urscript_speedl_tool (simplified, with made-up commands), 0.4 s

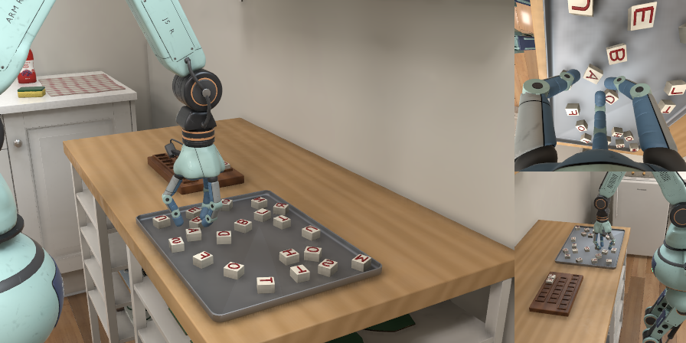R -113 448 1011, -1 100 0, 97 1 24, 32, tips 0 -42 147, 14 8 147, -13 7 147. Base. Camera 1377, 0 33 94, 100 1 0

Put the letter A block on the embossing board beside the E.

speedl(in_tool([-0.002, -0.001, 0.007, 0.00, 0.00, 0.00]), a=5)
rq_move(197)
set_thumb([0.000, 0.000, 0.000])
set_index([0.000, 0.000, 0.000])
set_middle([0.000, 0.000, 0.000])
set_base([0.000, 0.000, 0.000])
